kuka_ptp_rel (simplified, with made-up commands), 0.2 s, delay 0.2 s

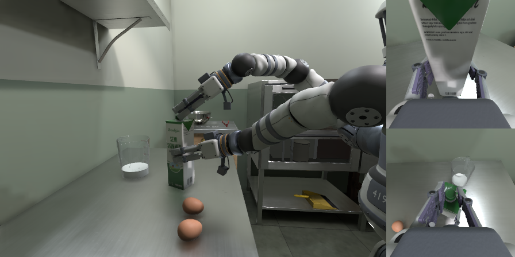R joints 147 19 53 80 -88 -54 64, 590 -130 253, 81 -5 -58, -5 -100 1, 26. L joints 126 -4 51 82 -152 -37 118, 586 -125 115, 86 -42 -29, -44 -90 0, 66. Torso joints 442. Camera 479 507 309, 12 -98 -17, -99 -12 -1

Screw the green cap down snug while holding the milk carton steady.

R: PTP_REL {A1 -4.86, A2 -8.71, A3 -0.88, A4 -13.52, A5 1.70, A6 -9.97, A7 3.21}
R: GRIP(21.4)
L: PTP_REL {A1 -0.60, A2 0.01, A3 -0.10, A4 -0.12, A5 -0.27, A6 0.06, A7 0.18}
L: GRIP(62.9)
SET_torso({t1 1.4})
